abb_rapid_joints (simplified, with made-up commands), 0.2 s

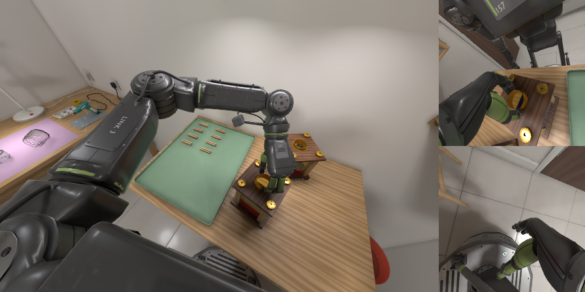R joints -35 14 -4 41 -92 8 -134, -63 -312 445, 37 52 -77, -37 -67 -64, 96, tips 15 -12 123, 21 106 124, 4 106 125, -13 107 122, -28 104 102. L joints 96 13 -98 88 133 -79 -82, 352 -38 1024, 0 2 -100, 88 48 1, 43, tips 16 -17 125, 24 -76 125, 6 -75 125, -11 -43 56, -22 -42 51. Torso joints 457. Base. Head 19 48. Camera 95 24 1424, 63 22 -74, 32 -95 0
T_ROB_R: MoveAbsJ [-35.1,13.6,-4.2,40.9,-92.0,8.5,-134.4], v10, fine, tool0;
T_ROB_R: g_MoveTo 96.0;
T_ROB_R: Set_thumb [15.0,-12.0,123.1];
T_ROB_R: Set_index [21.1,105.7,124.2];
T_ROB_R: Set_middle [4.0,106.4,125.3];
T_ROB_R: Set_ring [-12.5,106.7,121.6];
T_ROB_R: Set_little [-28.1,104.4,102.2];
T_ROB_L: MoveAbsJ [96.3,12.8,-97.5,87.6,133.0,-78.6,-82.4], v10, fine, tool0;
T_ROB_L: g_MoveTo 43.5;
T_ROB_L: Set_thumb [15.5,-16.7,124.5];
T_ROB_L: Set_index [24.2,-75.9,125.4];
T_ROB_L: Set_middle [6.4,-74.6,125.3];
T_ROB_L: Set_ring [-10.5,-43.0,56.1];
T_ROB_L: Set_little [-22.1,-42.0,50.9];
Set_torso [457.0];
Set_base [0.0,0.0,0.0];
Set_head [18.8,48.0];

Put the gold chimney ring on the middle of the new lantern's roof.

T_ROB_R: Set_index [21.1,105.6,124.3];
T_ROB_R: Set_ring [-12.6,106.7,121.6];
T_ROB_L: g_MoveTo 28.9;
T_ROB_L: Set_thumb [16.1,-34.8,121.4];
T_ROB_L: Set_index [22.9,-65.6,124.0];
T_ROB_L: Set_middle [6.4,-66.5,123.3];
T_ROB_L: Set_ring [-10.3,-42.8,56.0];
T_ROB_L: Set_little [-21.5,-41.1,51.3];
Set_base [0.1,-0.1,0.0];
